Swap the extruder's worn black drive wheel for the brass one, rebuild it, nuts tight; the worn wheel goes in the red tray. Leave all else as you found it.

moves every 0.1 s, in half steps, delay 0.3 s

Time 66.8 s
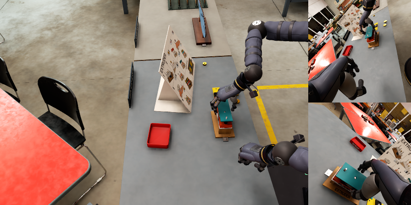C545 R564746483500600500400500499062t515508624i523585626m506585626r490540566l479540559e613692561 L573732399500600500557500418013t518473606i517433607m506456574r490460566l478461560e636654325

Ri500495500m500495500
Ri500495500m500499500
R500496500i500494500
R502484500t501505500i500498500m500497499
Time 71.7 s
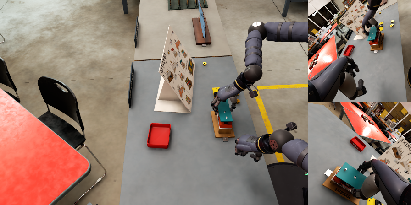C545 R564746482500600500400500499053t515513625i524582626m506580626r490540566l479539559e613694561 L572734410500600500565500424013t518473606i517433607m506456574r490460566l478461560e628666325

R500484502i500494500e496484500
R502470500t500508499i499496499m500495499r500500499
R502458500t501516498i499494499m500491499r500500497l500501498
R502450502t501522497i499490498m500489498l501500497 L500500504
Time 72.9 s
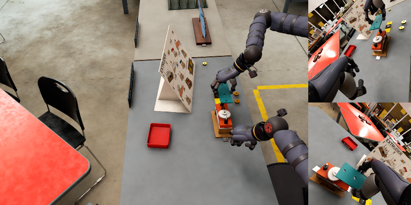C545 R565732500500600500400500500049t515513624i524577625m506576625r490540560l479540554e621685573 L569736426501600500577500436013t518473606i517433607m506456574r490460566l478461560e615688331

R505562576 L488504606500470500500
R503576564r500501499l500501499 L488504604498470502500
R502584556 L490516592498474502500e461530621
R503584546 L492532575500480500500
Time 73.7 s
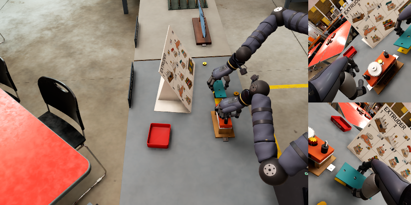C545 R566758532500600500400500499049t515513624i524577625m506577625r490541557l478542551e647691588 L564743468500600500596500473013t518473606i517433607m506456574r490460566l478461560e587723384

R502516500 L500518498
hold
hold
hold
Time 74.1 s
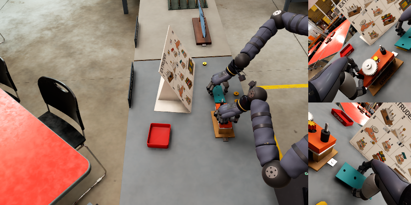C545 R566767533500600500400500499049t515513624i524577625m506577625r490542556l478542551e647694587 L564752468500600500596500473013t518473606i517433607m506456574r490460566l478461560e590727384

hold
R500500500t501516498i499492499m500492498 Lt500496500i500504500
Rt500505500i500497500m500497500 L500500500500498500500t500495500
Rt500499500i500501500m500501500 Li501505500
R500496500t500498500i500502500m500502500 L500500500500500500500i501505500
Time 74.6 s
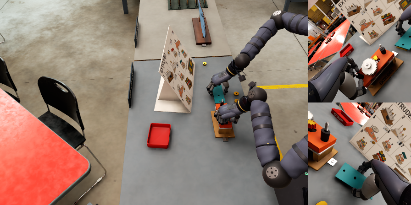C545 R566767533500600500400500499049t515513624i524577625m506577625r490542556l478542551e647695587 L564752468500600500596500473013t518473606i517433607m506456574r490460566l478461560e590727384

R500486500t500497500i500503500m500503500 L500498500500502500500i501505500
R500472500t500496500i500504500m500504500 Lt500498500i500505500
R502452500500494500500t500495500i500507500m500507500r500500503l501498502 Lt500502500i500501500
R506438501500486500500t500498500r500499504l501497503 L500496500t500498498i500502498m500500499r500500498l501500499
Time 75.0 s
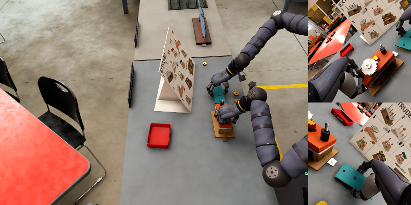C545 R566767533500600500400500499053t515511624i524578626m506578625r490542556l478542551e647695587 L564752468500600500597500474006t518468606i518438608m506456574r490460566l478461560e591727384

R510438503500478500500r500498507l501498506 L502478500t501495497i501505497m500500497r500500497l501500497
R514446502500472500500r500499505l500499505 L502454500t501493497i501506497
R515452504500470500500r500499504 L500438502i501506497m500500497r500500497l501500497
R513456505500472500500r500500502l500500502 L502434498t500493497i501508496m500500497r500500497l501500497
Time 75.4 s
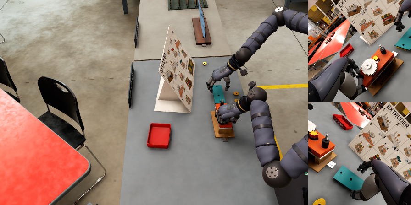C545 R567757533500600500400500495063t515506624i524585626m506585625r490542559l479540553e649690589 L564752468500600500596500473005t517469606i518441608m506456574r490460566l479461560e590727384

R510464503500478500500r500500502 L507444477m500500497r500500497
R508476501500484500500l500500502e509478505 L511462454m500500497r500500497l500500498e496482464
R504488500 L514500432i502509496m500500497r500500497l500500498e518490430
L517538422e544500404
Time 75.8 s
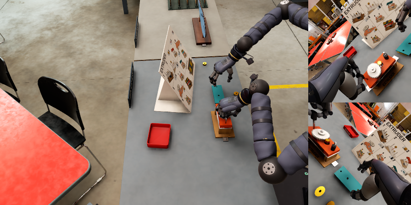C545 R570747534500600500404500474064t515507624i524586626m506586625r490540564l478539558e654683592 L564740468500600500596500473003t518467606i518441608m506456570r490460562l479461556e587723387

Rl501500500 L516570430m500500497r500499498l500499498e558508405
L512588446e561508419
L511596458e559508435
L508594467t500494497m500499498r500499499l500499499e552506448
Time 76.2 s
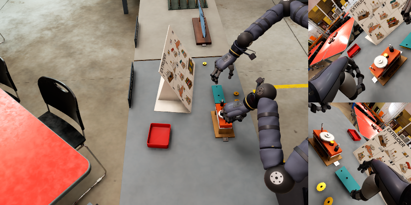C545 R571743534500600500406500467064t515507624i524586626m506586625r490540566l478539560e655680592 L567739455500600500596500473003t518466606i519441608m506456567r490460559l479461553e591721373

L506582479e539508467
L503566490e526510485
L502548496r499499499l500499500e515510494
R500500500 L500532500
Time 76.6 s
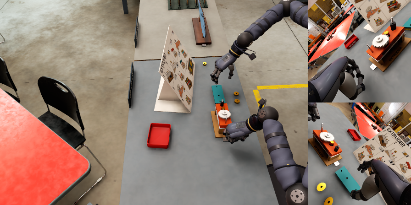C545 R571743534500600500406500467064t515507624i524586626m506586625r490540566l479539560e655680592 L569759445500600500596500473003t518466606i519441608m506456564r490459557l479459552e603723358

L500516500
hold
hold
Rt500509500i500492500m500492500 Lt500497499i500505498
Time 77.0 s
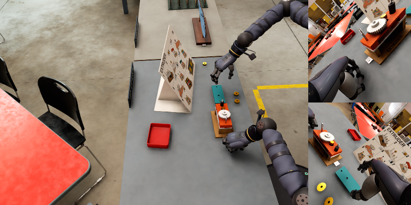C545 R571743534500600500406500467064t515507624i524586626m506586625r490540566l479539560e655680592 L570771443500600499596500473003t518466606i519441608m506455563r490458556l478458551e607725356

Rt500512500i500488500m500488500 L500500500500498500500t500501500i500501500
Rt500512500i500488500m500488500 L500498500t500502500i500499500
Rt500510500i500488500m500488500 L500496500t500503501i500497500
Rt500509500i500494500m500495500 L500486500500502500500t500504501i500496500
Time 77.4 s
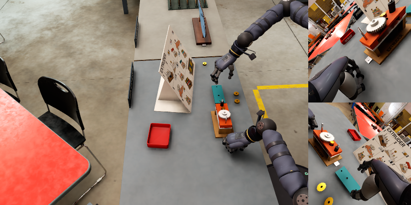C545 R571743534500600500406500467061t515509624i524584626m506584625r490540566l479539560e655680592 L570771443500600500596500473003t518467606i519441608m506455563r490458556l478458551e607725356

Rt500503500i500495500m500495500 L500472502t499507500i499491499m500501503r500501502l500501501
Rt500503500 L499448506500502500500t499505499i499493499m500500506r500501504l501502505
Rt500502499i500497499 L498428514m500500506l500501503
Rt500507498i499495499m500496499r500500498l500500498 L495414525500504500500m500500506r500501506l501502503
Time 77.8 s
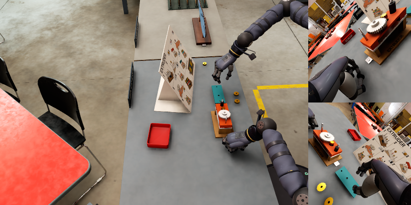C545 R571743534500600500406500467031t515523625i524569626m506569625r490540566l479539560e655680592 L570770443500600500596500474008t518470607i519438608m506455563r490458556l478458551e607725356

Rt500501500i500499500m500499500r500500501l500501500 L494412537500508500500m500501505l501502503e448486542
Rt500505499i499498499m500497499r500500499l500500499 L492420553500512500500m500501504r500500505
Rt500498501i500502500m500502500r500500501l500500501 L490432568500514500500r500500502
L487456582500518498500r500500502l500500501
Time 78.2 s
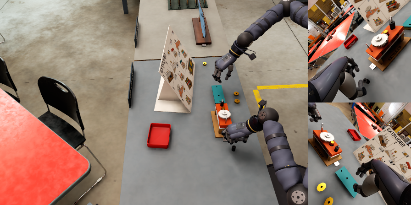C545 R571743534500600500406500467024t515527624i524565625m506566625r490540565l479539559e655680592 L569755446500600500596500472016t517475606i518431608m506456570r490459561l478460555e601723360

Rm500502501 L486480592500520500500m500500501l500500501
L485500594500520500500
L486514588500518500500l500499501
L491532559502512500500
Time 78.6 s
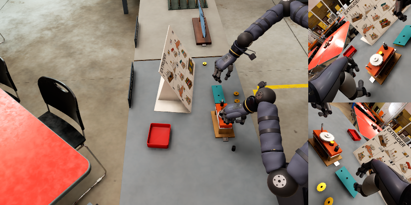C545 R571743534500600500406500467023t515528624i523566625m506566625r490540566l478539559e655680592 L567741461500600500592500462016t517475606i518431608m506457574r490460565l479462558e589722375

L497546527502506502500e509512505
L500546504e511512491
L500536498e511510491
L500520498
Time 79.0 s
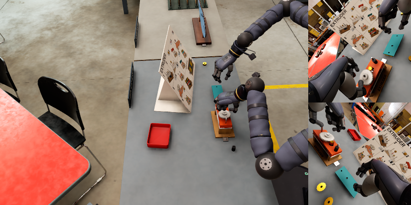C545 R571743534500600500406500467025t515527624i523566625m506567625r490540566l478539559e655680592 L564743479500600499587499450016t517475606i518431608m506457574r490460566l478461559e585723390

L500506500
hold
hold
Li499500500
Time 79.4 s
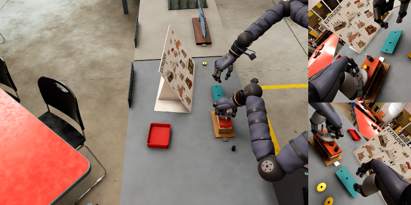C545 R571743534500600500406500467025t515527624i523566625m506567625r490540566l478539559e655680592 L564751479500600500586500449016t517475606i518431608m506457574r490460566l478461559e587725389

Lt500500501
hold
Lt500495500i500505500
L500500500500498500500
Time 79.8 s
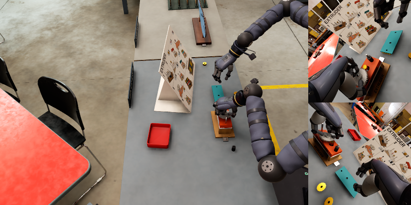C545 R571743534500600500406500467025t515527624i523566625m506567625r490540566l478539559e655680592 L564751479500600500586500449016t517475606i517431607m506457574r490460566l478461559e588725389

hold
Li501505500
L500500500500502500500
Lt500503500i500500501
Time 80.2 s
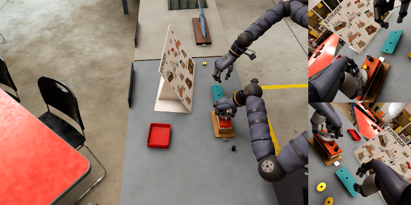C545 R571743534500600500406500467025t515527624i523566625m506567625r490540566l478539559e655680592 L564751479500600500586500450011t517472606i517435607m506457574r490460566l478461559e588725389

Lt501496498i501504498m500500498r500500498l501500499
Lt501490496i501509495m500500497r500500497l501500497
L500492498t502486494i503513492m500500497
L500478500m500500497r500500497l501500497
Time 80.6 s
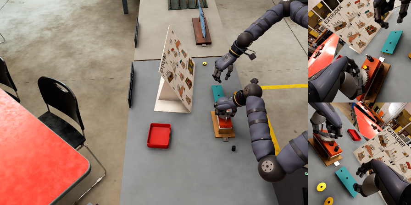C545 R571743534500600500406500467025t515527624i523566625m506567625r490540566l478539559e655680592 L564751479500600500586500449009t517471606i518438608m506457574r490460566l478461559e588725389

L500468500t502485493i503515492m500500497r500500497
L502462502m500500497l500499498
R499496492 L499458492m500500497r500500497l500500498
R498492478 L494454479i495514492m500500497l500500498
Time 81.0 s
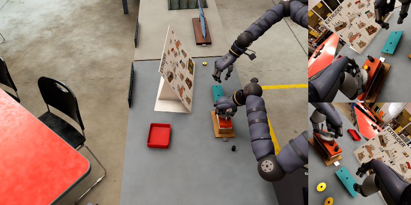C545 R571743534500600500406500467025t515527624i523566625m506567625r490540566l478539559e655680592 L564749479500600500586500450007t518469606i520438607m506457571r490460563l479461556e587725389

R493482457 L486462451
R488472433500500498500 L477480420t505486493m500500497r500499497l500499498
R485468417 L473502400i492514491
R484466411 L472522398500500498500
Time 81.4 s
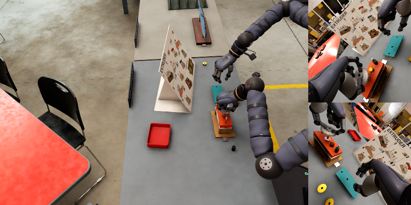C545 R571743532500600500406500467025t515527624i523566625m506567625r490540566l478539559e653680592 L564740477500600500586501449005t516468606i528440608m506457567r490460560l479461554e585722389

R484470411e427494464 L476546412t506487492m500499498r500499499l500499499e546484404
R484476411e425494456 L480570432i502516490e548490422
R487500421e435508457 L486586447
R489532441e451522461 L487594455t499486491i503515491m500499500r499499499l500499500
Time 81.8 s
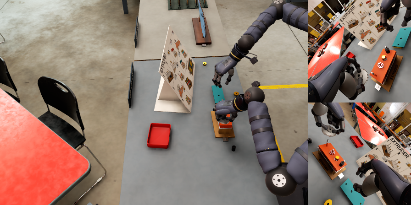C545 R568736515501600500406501467025t515527624i523566625m506567625r490540566l478539559e641681587 L558740458500600500586500449006t518468607i519438609m506457564r490459557l479460552e590718370

R494552464 L490590467
R498554486 L496576484
R502548498 L500556496
R502540504 L502538500
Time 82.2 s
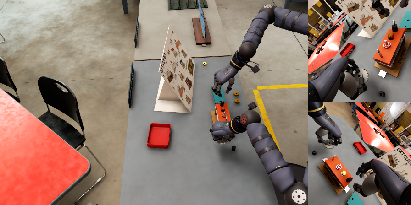C545 R565736498501600500406501467025t515527624i523566625m506567625r490540566l478539559e627682578 L554758445501600500586499449007t521469607i518438608m506455563r490458556l478459551e600718356

R500526502 L502524500
R500512500
R500502500500498500500
R500500500
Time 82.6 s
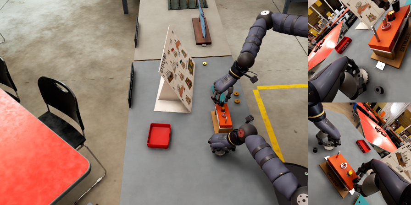C545 R565747497501600500406501467025t515527624i523566625m506567625r490540566l478539559e626688576 L554771443501600500586500449007t520469606i518438608m506455563r489458556l478458551e604721354

hold
L500500500
Lt499486493r500499500
hold
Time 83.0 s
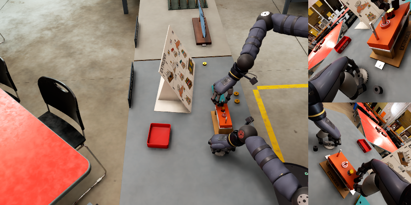C545 R564748497501600500406501466025t515527624i523566625m506567625r490540566l478539559e626689576 L554772443500600500586500449007t520469606i518438608m506455563r489458556l478458551e605721355

hold
hold
hold
L500500500
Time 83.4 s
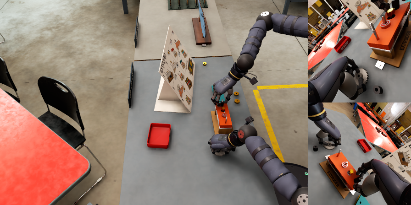C545 R564748497501600500406501466025t515527624i523566625m506567625r490540566l478539559e626689576 L554772443500600500586500449007t520469606i518438608m506455563r490457556l478458551e604721355

hold
Rt500505500i500497501m500495500 Lt499490495i502512494
Lt500497499i501504499
Rt500505500i500496500m500494500 Lt500501500i500499500
Rt500504500i500494500m500494500 Lt500503500i500498500
Rt500504500i500494500m500494500 Lt500504501i499496500
Rt499504500i500494500m500494500 L500502500t500505500i500495500m500500501
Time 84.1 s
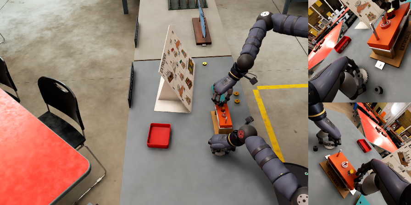C545 R564748497501600500406501466017t515531624i523564626m506563626r490540566l478539559e626689576 L554772443500600500586500449008t520469607i518438609m506455563r490457556l478458551e604721355

Rt499499500i500493500m500499500 L500502500500498500500t499503500i500495500m500501505r500502504l500500503
Ri500493500m500500499 L500500500t498502499i499496499m500502507r500501503l501502505
R500496500t500505499i500498499m500496499 L500496500500500500500m500502508r500502507l501503506
R500476500t501511498i499498498m500494498r500500498l501500498 L500486500m500500506l500501503
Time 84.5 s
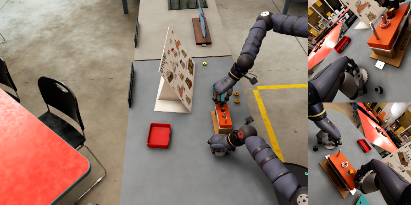C545 R564748497501600500406501466009t515533625i524557626m507557626r490540566l478539559e626689576 L554772443500600500586500449015t520474607i518434608m506455563r490457556l478458551e604721355

R502452502t502512497m499494498r500500497 L500470502t499500500r500501505l500500502
R502436502i499497498l501500497 L503442510i500501500m500499502r500500502l500500502
R502434504t501509497i499496498r500500497 L506418517m500500501r500500502
R512444521i499495498m500494497r500500497l501500497 L510406531
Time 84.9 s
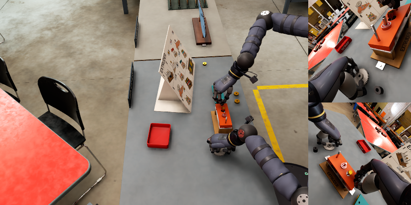C545 R564745497501600500406501466008t515534625i524556626m507557626r490540565l479539558e626688576 L554770443501600500587500450016t518475606i517431607m506457573r490460564l478460557e604721355

R523462542 L511406545
R536492566r500500497l500500498e566484547 L517416562l501500501
R545518581e586494551 L523434578e445502581
R548538583m500495498r500501497l500501498e594508548 L527460594
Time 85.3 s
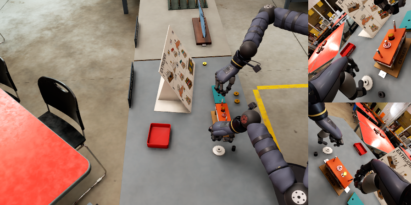C545 R566732500501600500406501466007t516534624i524556625m506556626r490540561l479539555e627682578 L555752448500600500587500450016t517475606i517431607m506456574r490460566l478460559e599718357

R545548579500500500500e593508540 L525488600
R543554578 L525518592
R543556576r500501499l500501499 L520540574
R543556574 L513552543
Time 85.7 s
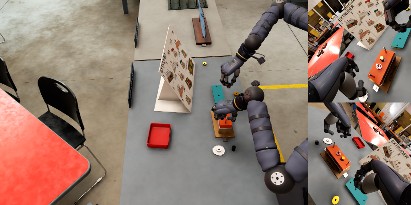C545 R576737517500600500406500466007t516534624i524556625m506556626r490540558l479540553e644681589 L560740466500600500586500450016t517475606i517432607m506456574r490460566l479460560e588719374

R543556574 L506556513
R542558572r499501499 L502548498
R537560564 L500534496
R523558542 L500518498
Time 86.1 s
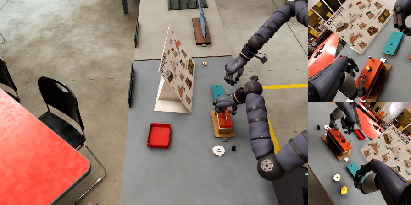C545 R585749534500600500406500466007t516534624i524556625m506556626r490541557l478541552e664682594 L564749479501600500587499450016t517475606i517432607m506456574r490460566l479460560e587725389

R510554519 L498506500
R502544504
R500530500
R500514498 Li500499501
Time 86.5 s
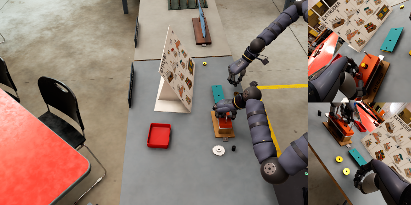C545 R592762545500600500406500466007t516534624i524556625m506556626r490542557l478541552e675682595 L564755479500600500587500450016t517475606i517432607m506456574r490460566l479460560e590728388

hold
hold
Rt500507498i499497499m500496498 L500502500t500495500i500504501
Rt500502500i500499500m500499500
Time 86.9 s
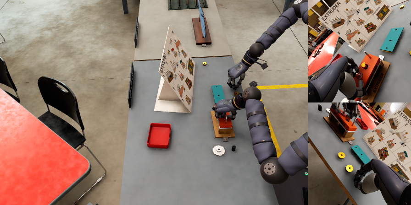C545 R592767545500600500406500466007t516534624i524556625m506556626r490542557l478541552e674684595 L564755479500600500587500450016t517475606i517432607m506456574r490460566l479460560e590728388

R498498500t500499500i500501500m500501500 Li500504500
R500496500t500498500i500502500m500502500 L502504500i501505500
R500486500t500497500i500504500m500504500 Lt500503500
R498474500t500496500i500506500m500505500r500500501 Li500502501
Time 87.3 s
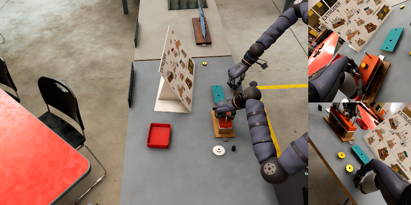C545 R592767545500600500406500466008t516533625i524556626m507557626r490542557l478541552e674684595 L564755479500600500587500450010t517471606i518435607m506456574r490460566l479460560e590728388

R487456495t500488500i500513500m500514500r500500503l500500503 Lt501491496i501508496m500500499r500500499l500500499
R474440485t500481500i500520500m500520500r500499503l500499503e484482502 L502504500t502480491i503516490m500500497r500500497l500500497
R455438473t500479500i500522500m500522499r501497504 Lt503474486i505522484m500500497
R438446465t500487499r500499505l501498503 L502504500500502500500m500500497r500500497l501500497
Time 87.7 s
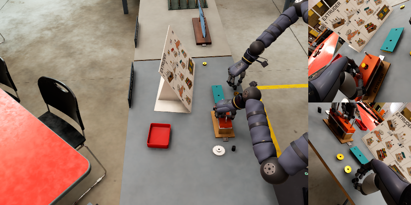C545 R592763545500600500406500466017t516529625i524562626m507562626r490542557l478541552e675683595 L564755479500600500587500450011t517473606i518438607m506456574r490460566l479460560e590728388

R431452463r500500505l501499503 L500500500t504474485i504525483m500500497r500500497l501499498
R436456465l501499503 L500496500m500500497l501499498
R451464473r500500502 L500494500m500500497r500500497l500500498
R466474482l500500502 L500490500m500500497l500500498
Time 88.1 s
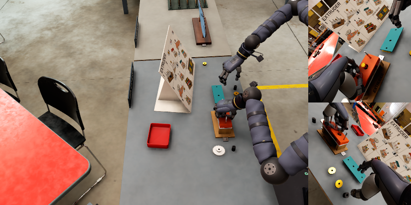C545 R581750539500600500406500466061t515509624i524585626m507585625r490540563l479539556e667681595 L564755479500600500586500449007t516469606i519438607m506456570r490460563l479460556e590728388

R483486490r500500501 L500488500i506525481m500500497r500499497l500500498
L500486500
L500484500t504474482m500499497r500499498l500499498
L502486500
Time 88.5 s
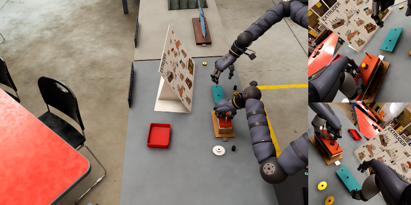C545 R571744534501600500406501466063t515508624i524586626m507586625r490540565l479539559e656681593 L564754479501600500586499449006t517469607i518438609m507456566r490460559l479460554e590728388

hold
Lr500499499
hold
hold
